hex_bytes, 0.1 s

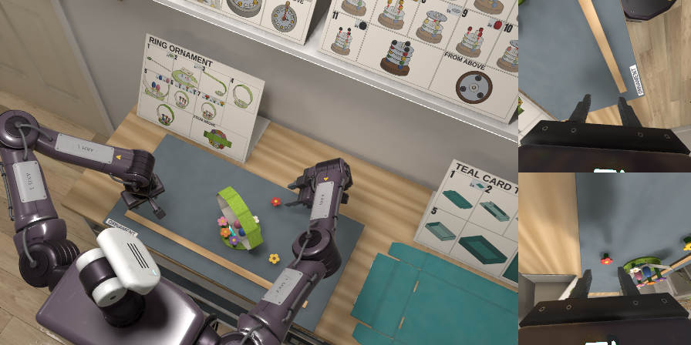R 81 1513 761, -60 79 14, -23 0 -97, 48. L -346 1472 725, -13 97 22, -85 0 -53, 50. Base. Camera 2398, -1 87 48, 100 1 0

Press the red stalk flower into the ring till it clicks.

7FA8048018008008009117FE8068008008008008BF800800800
